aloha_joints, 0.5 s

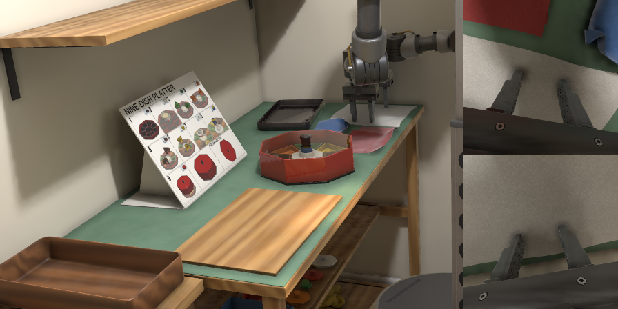R joints 3 7 -20 90 3 -90 85, 420 -222 14, 4 -12 -99, 94 35 0, 47. L joints 7 -8 -42 78 -16 -82 -11, 358 -55 14, 4 -11 -99, 94 35 0, 47. Torso joints 940. Base. Camera -1083 1785 695, 72 -62 -31, -68 -73 -10
[0.123, -0.132, -0.729, 1.369, -0.283, -1.439, -0.189, 0.43, 0.048, 0.114, -0.342, 1.566, 0.058, -1.572, 1.490, 0.43, 0.940, 0.000, 0.000, 0.000]

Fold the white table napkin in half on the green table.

[0.120, -0.133, -0.720, 1.361, -0.287, -1.425, -0.194, 0.38, 0.052, 0.112, -0.340, 1.553, 0.057, -1.563, 1.488, 0.38, 0.939, 0.000, 0.000, 0.000]
